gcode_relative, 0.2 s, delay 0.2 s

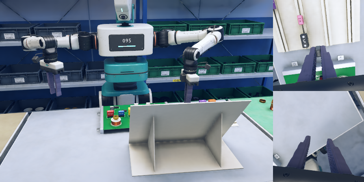R 330 -390 958, 0 0 -100, -69 -73 0, 40. L 429 286 901, 1 1 -100, 100 0 1, 12. Base. Camera 1439 -119 1423, -91 12 -40, 14 99 0

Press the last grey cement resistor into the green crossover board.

T2 G91 G1 X-16.9 Y-42.6 Z0.1 A0.0 B0.0 C0.0 S0.0
